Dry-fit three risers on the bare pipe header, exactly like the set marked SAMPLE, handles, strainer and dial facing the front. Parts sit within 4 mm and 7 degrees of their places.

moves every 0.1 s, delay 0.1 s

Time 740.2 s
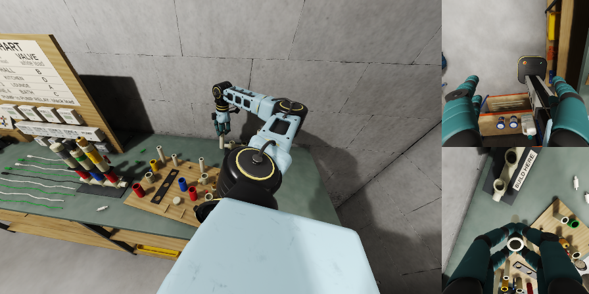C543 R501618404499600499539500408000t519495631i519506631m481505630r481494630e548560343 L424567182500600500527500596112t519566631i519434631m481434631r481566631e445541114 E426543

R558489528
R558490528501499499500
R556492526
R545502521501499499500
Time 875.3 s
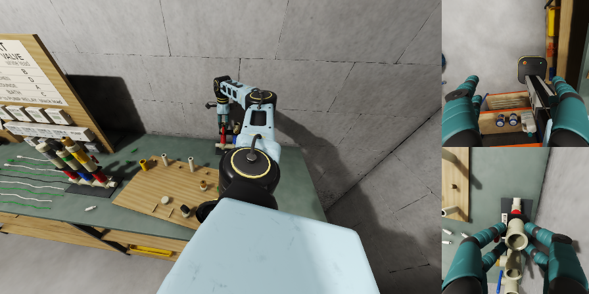C543 R503618423504600500502500600028t519478631i519522631m481522631r481478631e530556352 L424567182500600500527500596112t519566631i519434631m481434631r481566631e445540114 E426543

R501475499m500504500
R501475498
R500483498
hold
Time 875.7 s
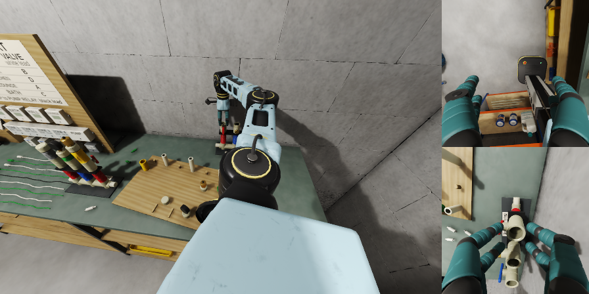C543 R503611423503600500502500600035t519474632i519526631m481525631r481474631e530555352 L424567182500600500527500596112t519566631i519434631m481434631r481566631e445540114 E426543

R501496499
R501498499
hold
hold
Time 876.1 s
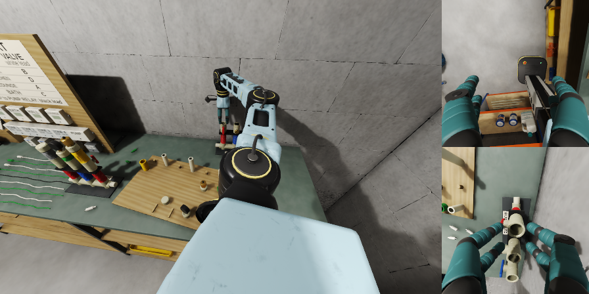C543 R503609423504600500502500600036t519474632i519526631m481526631r481474631e530555352 L424567182500600500527500596112t519566631i519434631m481434631r481566631e445540114 E426543

R501497499e499500500 L501497498e500497500
R501490499e499493500 L501491498e500490500
R500481499e499483500 L501482498e500481500
R501473498e500474500 L501475498e500474500
R501470498e500471500 L501471498e500471500
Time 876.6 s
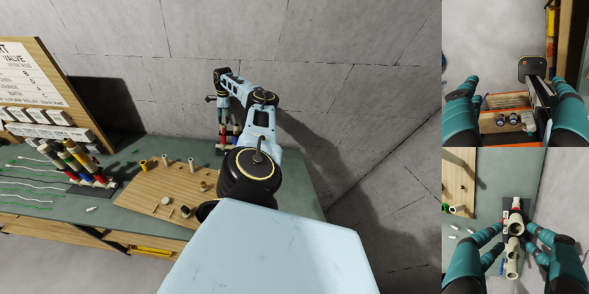C543 R503609423503600500502500600036t519474632i519526631m481526631r481474631e530556352 L424567182500600500527500596112t519566631i519434631m481434631r481566631e445540114 E426543

R501472498e500472500 L501473499e500473500
R501480499e499479500 L501480499e500480500
R500489499
hold
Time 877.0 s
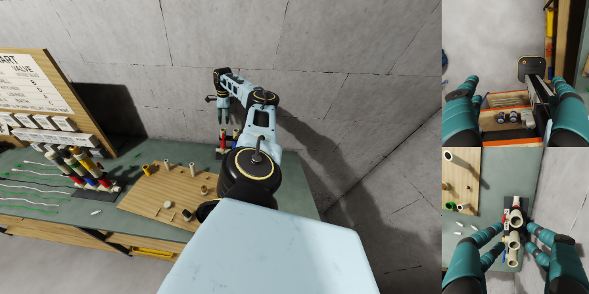C543 R503609423504600500502500600036t519474632i519526631m481526631r481474631e530555352 L424567182500600500527500596112t519566631i519434631m481434631r481566631e445540114 E426543

hold
hold
hold
R488504492500509501500
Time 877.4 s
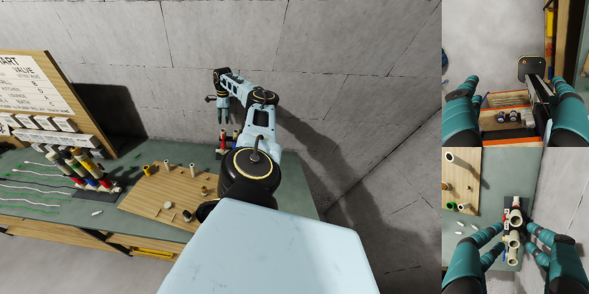C543 R503609423504600500502500600036t519474632i519526631m481526631r481474631e530555352 L424567182500600500527500596112t519566631i519434631m481434631r481566631e445540114 E426543

R474510486501519502500
R457517479501530502500
R447521475502536502500t500502500i500498500m500498500r500502500
R442523472501539502500t500505498i500493498m500493498r500507498
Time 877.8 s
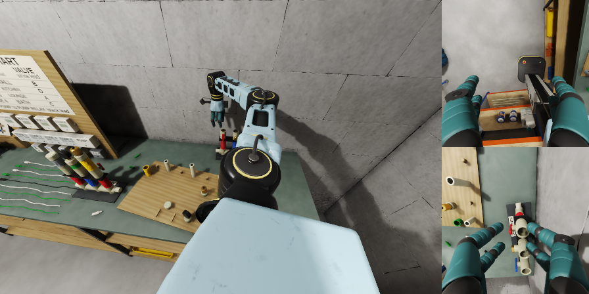C543 R494613419502600500525499597036t519474632i519526631m481526631r481474631e530555352 L424567182500600500527500596112t519566631i519434631m481434631r481566631e445540114 E426543

R441524471501541503500t500501500i500499500m500499500r500501500
R441524472501542503500t500505498i500493498m500493498r500507498
R441524472501542504500t500500501i500501501m500501501r500499501
R441524472501542504500
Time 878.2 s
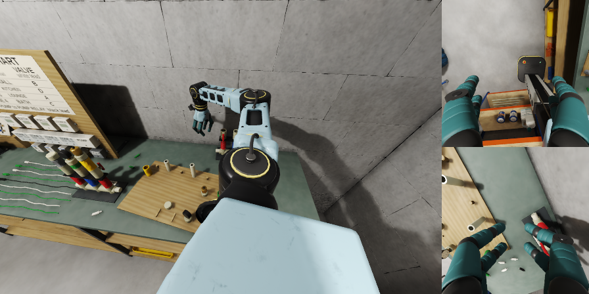C543 R474621410500600501567499575027t519478630i519521630m481521630r481479630e526556353 L424567182500600500527500596112t519566631i519434631m481434631r481566631e446540114 E426543

R441524471501542504500
R442524472500542504500e466501504
R442523472500542504500i500501500e462501503
R441523473500542504500e457501500
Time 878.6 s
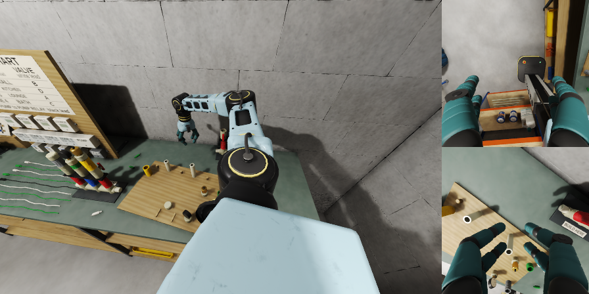C543 R454630401498600503594501535029t519477631i519523631m481523631r481477631e516557355 L424567182500600500527500596112t519566631i519434631m481434631r481566631e446540114 E426543

R441524472500542504500
R441524472499542504500
R443526473499540504500
R455529478499532503500
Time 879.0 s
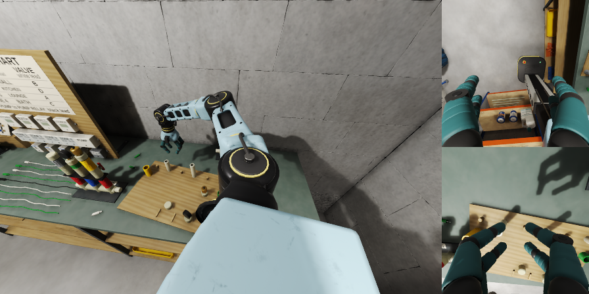C543 R433639392495600504599505486030t519477631i519523631m481523631r481477631e501558354 L424567182500600500527500596112t519566631i519434631m481434631r481566631e446540114 E426543

R469530485500522503500
R485522492500512502500
hold
hold
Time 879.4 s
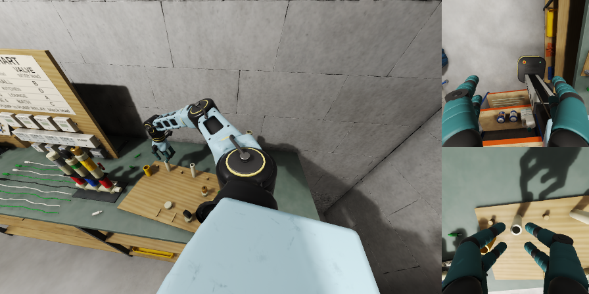C543 R423648388494600504592507462030t519477631i519523631m481523631r481477631e489563351 L424567182500600500527500596112t519566631i519434631m481434631r481566631e446540114 E426543

hold
R501499499
hold
hold
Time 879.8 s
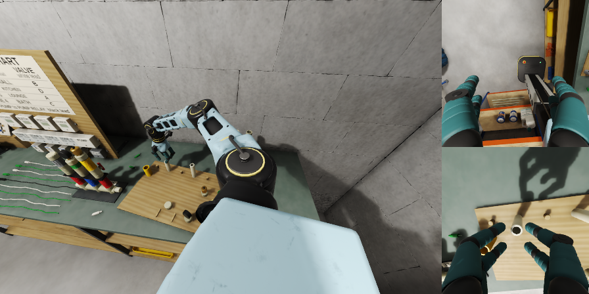C543 R423648388493600504592508462030t519477631i519523631m481523631r481477631e488563351 L424567182500600500527500596112t519566631i519434631m481434631r481566631e446540114 E426543

R501506499501500499500t500506500i500494500m500494500r500506500
R501514498
R501519498t500503500i500497500m500497500r500503500
R500520499t500505498i500493498m500493498r500507498
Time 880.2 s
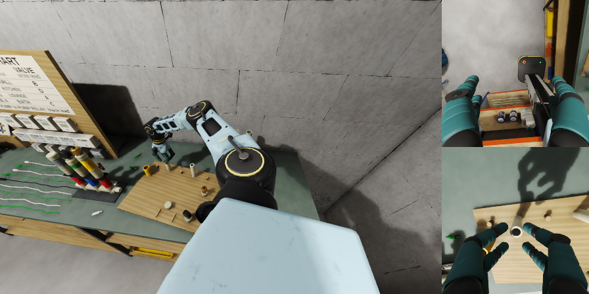C543 R423651388494600505592507462021t519482632i519519631m481519631r481481631e487564350 L424567182500600500527500596112t519566631i519434631m481434631r481566631e446540114 E426543

R501520499t500501500i500498500m500499500r500501500
R501518499i500499500
R501512499
R501506499
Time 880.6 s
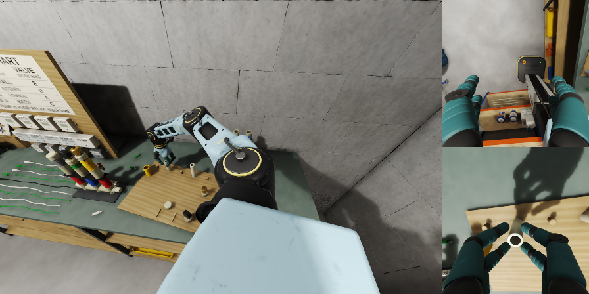C543 R423658387495600505592507462017t519483631i519516631m481517631r481483631e484568348 L424567182500600500527500596112t519566631i519434631m481434631r481566631e446540114 E426543

hold
Rt500506500i500495500m500495500r500505500
hold
Rt499506500i500495500m500494500r500506500
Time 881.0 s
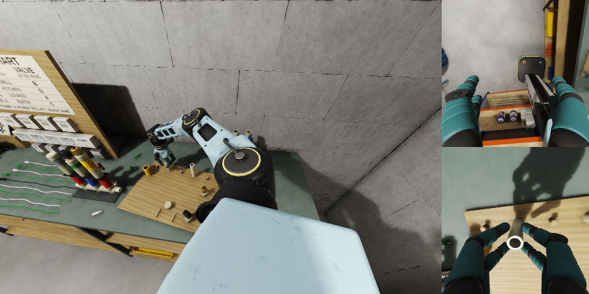C543 R423659387494600505592507462013t519486632i519515631m481515631r481485631e484569348 L424567182500600500527500596112t519566631i519434631m481434631r481566631e446540114 E426543

Rt499506500i500495500m500494500r500506500
Rt500506500i500495500m500494500r500506500
Rt500506500i500495500m500494500r500506500
R501497499i500495500m500495500r500505500
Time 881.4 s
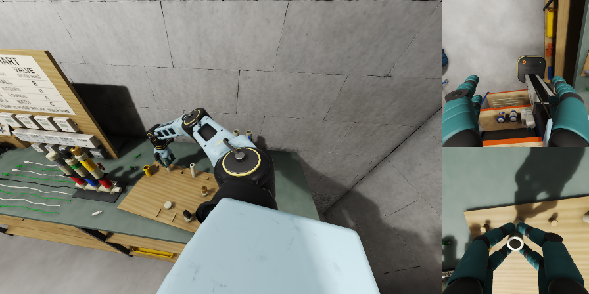C543 R423659387494600505592507462000t518493632i519509631m481508631r481492631e484569348 L424567182500600500527500596112t519566631i519434631m481434631r481566631e446540114 E426543

R501487499t500503499i500497499m500496499r500504499
R501476499t500507497i500490496m500490496r500510496
R501469499t500508496i500488495m500488494r500512494
R501469499t500510495i500485493m500485492r500515492
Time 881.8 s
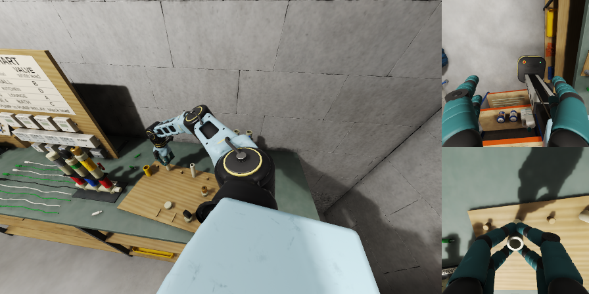C543 R423654387494600505592507462000t519495631i519507631m481506632r481494632e485567349 L424567182500600500527500596112t519566631i519434631m481434631r481566631e446540114 E426543

R501478499i500486493m500486493r500514493
R501488499t500510495i500485492m500485492r500515492
Rm500484492
Ri500484492r500516492
